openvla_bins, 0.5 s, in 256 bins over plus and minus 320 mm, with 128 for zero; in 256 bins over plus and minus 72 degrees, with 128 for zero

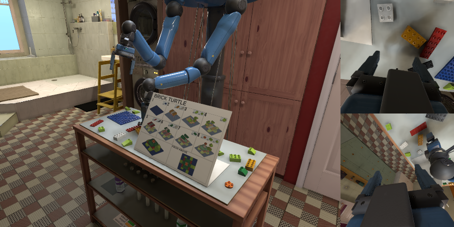R -259 -231 1107, -19 98 2, 90 16 41, 94. L -114 56 1211, 0 93 36, -76 -24 61, 94. Base. Camera 554, 0 -93 -36

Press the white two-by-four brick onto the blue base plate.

138 126 91 121 178 127 255 128 128 128 128 128 128 255 128 128 128
